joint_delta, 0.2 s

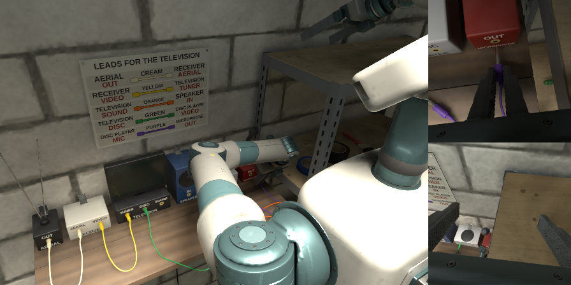R joints 3 126 33 120 105 -53 -127, 551 -331 621, 79 14 -59, 7 -99 -14, 128. L joints 76 -14 -101 73 -130 80 95, 624 -230 42, 47 -1 -88, -1 -100 0, 13. Torso joints 812. Base. Camera -127 425 817, 74 -43 -52, -48 -87 3

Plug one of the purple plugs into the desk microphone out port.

L500499501492502496494487 B500500500
